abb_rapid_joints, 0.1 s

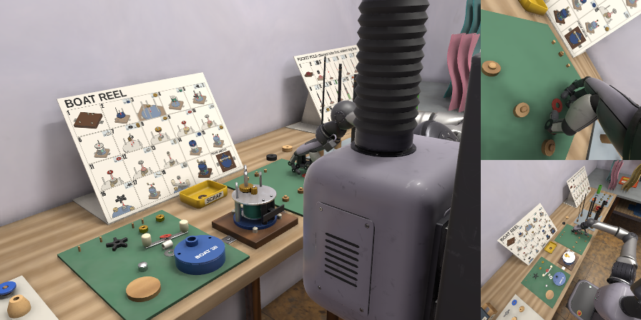R joints 145 99 35 102 -94 -55 -5, 461 -402 -2, 0 0 -100, 98 19 0, 17, tips 14 19 91, 14 61 91, 6 37 63, -9 34 55. Torso joints 597. Base. Camera -158 409 429, 69 -64 -35, -69 -72 -5
MoveAbsJ [145.4,98.7,35.0,102.0,-94.3,-54.6,-5.0], vmax, fine, tool0;
g_MoveTo 17.5;
Set_thumb [14.3,18.5,90.7];
Set_index [14.1,60.6,91.1];
Set_middle [5.6,36.6,62.6];
Set_ring [-8.7,33.9,55.1];
Set_torso [597.4];
Set_base [0.0,0.0,0.0];

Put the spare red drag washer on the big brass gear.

MoveAbsJ [145.4,98.8,35.2,102.1,-94.3,-55.0,-5.0], vmax, fine, tool0;
g_MoveTo 17.6;
Set_thumb [13.3,18.5,90.7];
Set_index [14.1,60.6,91.6];
Set_middle [5.6,36.6,62.7];
Set_base [0.0,-0.1,0.0];
